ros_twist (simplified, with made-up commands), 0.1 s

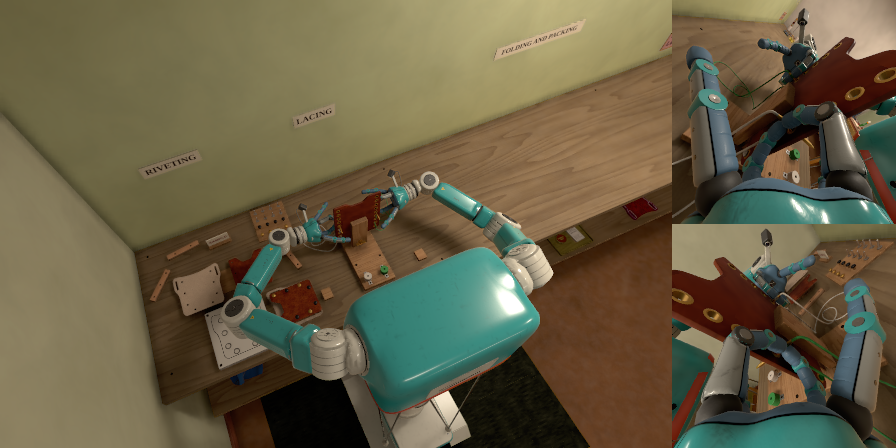R 494 -62 168, 2 99 -14, 0 -14 -99, 0, tips 0 -6 111, 79 0 120, 0 7 111, -79 0 120. L 495 71 169, 4 -99 -14, 2 -14 99, 0, tips 0 7 111, 87 0 116, 0 -6 111, -79 0 120. Base. Camera -244 330 1379, 51 -17 -84, -40 -92 -5

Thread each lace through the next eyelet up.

right_twist: {linear: {x: 0.000, y: 0.000, z: 0.000}, angular: {x: 0.00, y: 0.00, z: 0.00}}
right_gripper: {position: 0.000}
right_thumb: {thumb_x: 0.000, thumb_y: 0.000, thumb_z: 0.000}
right_index: {index_x: 0.000, index_y: 0.000, index_z: 0.000}
right_middle: {middle_x: 0.000, middle_y: 0.000, middle_z: 0.000}
right_ring: {ring_x: 0.000, ring_y: 0.000, ring_z: 0.000}
left_twist: {linear: {x: 0.000, y: 0.000, z: 0.000}, angular: {x: 0.00, y: 0.00, z: 0.00}}
left_gripper: {position: 0.000}
left_thumb: {thumb_x: 0.000, thumb_y: 0.000, thumb_z: 0.000}
left_index: {index_x: 0.000, index_y: 0.000, index_z: 0.000}
left_middle: {middle_x: 0.000, middle_y: 0.000, middle_z: 0.000}
left_ring: {ring_x: 0.000, ring_y: 0.000, ring_z: 0.000}
cmd_vel: {linear: {x: 0.000, y: 0.000}, angular: {z: 0.00}}
